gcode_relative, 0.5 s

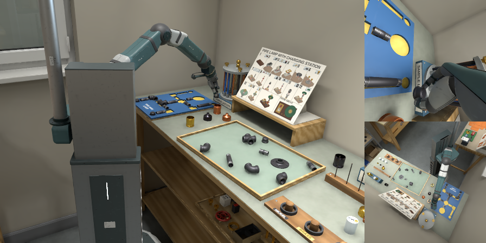R 508 -558 88, -21 -33 -92, 93 -36 -9, 14, tips 16 26 124, 16 66 125, 7 45 63. Base. Camera -1307 -174 743, 91 -10 -41, -9 -100 3

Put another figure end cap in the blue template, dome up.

G91 G1 X18.9 Y6.5 Z0.7 A0.0 B0.1 C1.1 S0.3
